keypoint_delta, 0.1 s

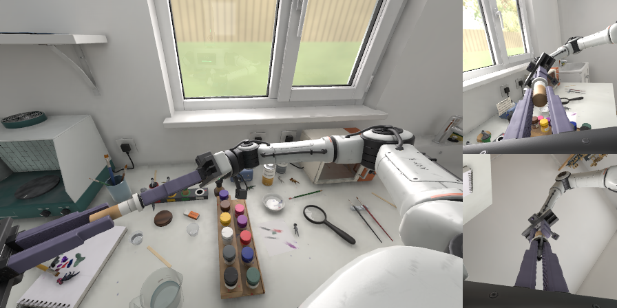R -165 265 235, -82 0 -58, 37 -76 -53, 10. L -228 265 190, 82 0 57, 57 0 -82, 22. Base. Head -35 34. Camera 581, 0 56 83, 100 0 0

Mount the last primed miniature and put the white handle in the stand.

R503500502503493495496507505 L499500499487500519512500482 B507500530
